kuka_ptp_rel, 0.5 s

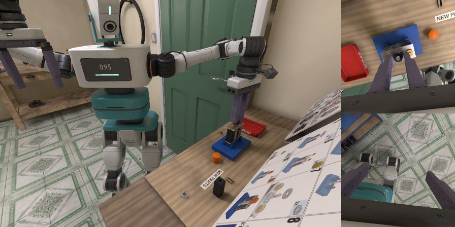R joints 132 44 -87 114 -48 105 -103, 304 -165 1158, 0 0 -100, 0 -100 0, 128. L joints 68 115 -58 115 103 -96 -141, 246 532 998, 0 0 -100, 58 -81 0, 27. Torso joints 342. Camera 784 307 1309, -88 -6 -48, -5 100 -2

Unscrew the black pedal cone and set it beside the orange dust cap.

L: PTP_REL {A1 -0.14, A2 0.04, A3 -0.64, A4 0.19, A5 -0.26, A6 0.75, A7 0.02}
L: GRIP(0.0)
